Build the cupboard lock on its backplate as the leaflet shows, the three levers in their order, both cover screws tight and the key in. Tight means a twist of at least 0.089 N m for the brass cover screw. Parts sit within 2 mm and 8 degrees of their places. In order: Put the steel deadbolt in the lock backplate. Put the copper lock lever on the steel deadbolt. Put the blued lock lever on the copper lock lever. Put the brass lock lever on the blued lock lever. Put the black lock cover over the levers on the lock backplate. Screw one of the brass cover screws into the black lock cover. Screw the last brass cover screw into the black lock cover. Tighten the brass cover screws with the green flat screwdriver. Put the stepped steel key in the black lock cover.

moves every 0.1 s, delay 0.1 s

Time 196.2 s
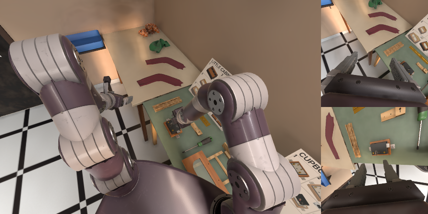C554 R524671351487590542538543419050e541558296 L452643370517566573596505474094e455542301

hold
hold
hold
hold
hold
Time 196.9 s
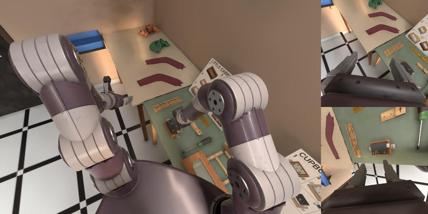C554 R524671351487590542538543418050e541558296 L452643370517566573596505474094e455542301

done
